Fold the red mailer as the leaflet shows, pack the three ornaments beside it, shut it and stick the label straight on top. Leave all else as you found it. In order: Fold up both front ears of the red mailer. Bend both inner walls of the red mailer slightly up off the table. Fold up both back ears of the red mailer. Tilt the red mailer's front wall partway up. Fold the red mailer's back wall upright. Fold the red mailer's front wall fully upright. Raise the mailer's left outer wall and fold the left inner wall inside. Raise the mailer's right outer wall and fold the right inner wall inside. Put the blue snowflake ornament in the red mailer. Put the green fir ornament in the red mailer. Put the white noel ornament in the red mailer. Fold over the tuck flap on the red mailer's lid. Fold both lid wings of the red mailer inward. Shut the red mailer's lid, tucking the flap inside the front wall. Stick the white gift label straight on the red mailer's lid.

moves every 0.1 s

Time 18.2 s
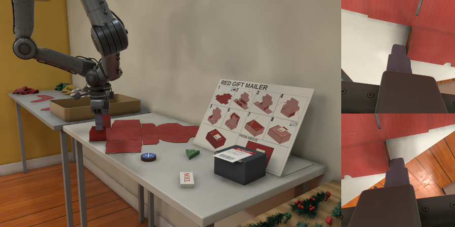C512 R427582561500600500512500401000e455491490 L420582624500600500512500401000e339497601

R498512528 L502512472
R498517523 L502517477
R498520516 L502520483
R499519512 L502519488
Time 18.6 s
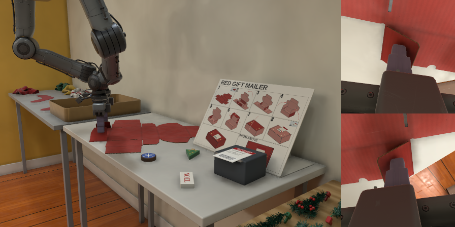C512 R426588571500600500512500401000e452492501 L421588614500600500512500401000e340497602

R499516506 L501516493
R499512503 L501512496
R500507501 L500507499
R500503500
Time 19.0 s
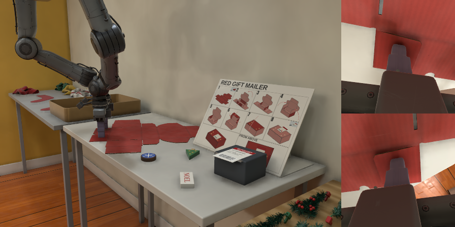C512 R426594574500600500512500401000e451492505 L421594611500600500512500401000e342497603

L500501500
hold
L500501499
R501501496500498500500 L498502495500498500500
R502502491500495500500 L496502490500495500500
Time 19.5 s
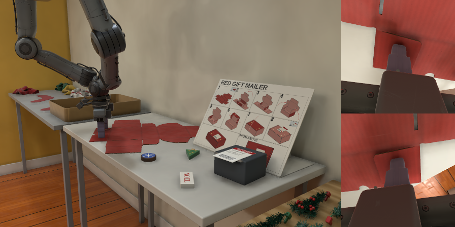C512 R426594573500600501513501401000e452492504 L421594611500600500513500401000e342497602

R505502484500491500500 L492503482500492500500
R507502480499488500500e515495491 L490503476500489500500
R510502478499486500500e517494492 L488503473500486500500
R511501480500485500500e517493491 L489502474500484501500
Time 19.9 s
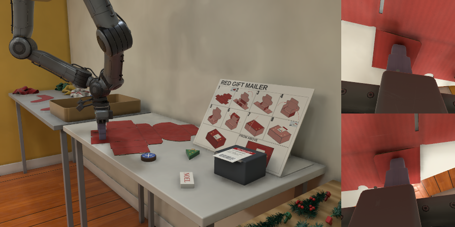C512 R429594565500600500532501405000e457490500 L418594601501600501532500405000e338497598

R513501482500484500500 L490502474499484501500
R515502485500484500500 L493502476499484500500
R515502490500486499500 L495503480500486501500
R513502493499488499500 L496503484500488501500
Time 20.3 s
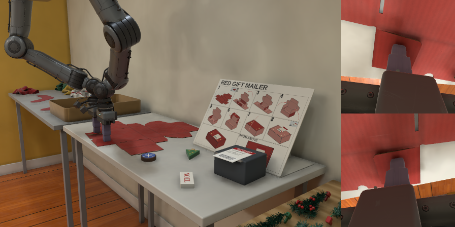C512 R434594560500600501551501414000e464487497 L416594593500600500551500414000e336497593

R509501496499492500500 L497502488500492501500
R506498496500495500500 L495499493500495501500
R507482489 L490483503
R508465480e517487473 L484466514499500500500
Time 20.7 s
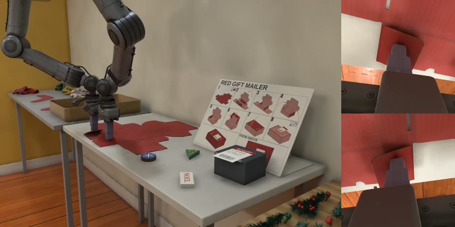C512 R438589556500600500558500419000e468485495 L413589592500600500558500419000e333496592

R512462472500501500500e520483467 L478462524
R519468468e519480464 L476468531500501500500
R528478466e518478464 L478478538
R536487468e516476468 L482487544
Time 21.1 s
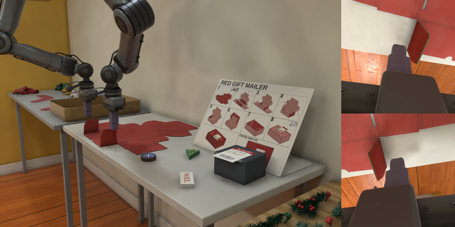C512 R448577542500600500558500418000e476476479 L403577607500600500557500418000e320492591

R543497475e514479476 L491497549
R547505482e512483485 L500505551
R550509487e510486491 L505508552
R550509488e508488495 L506508551
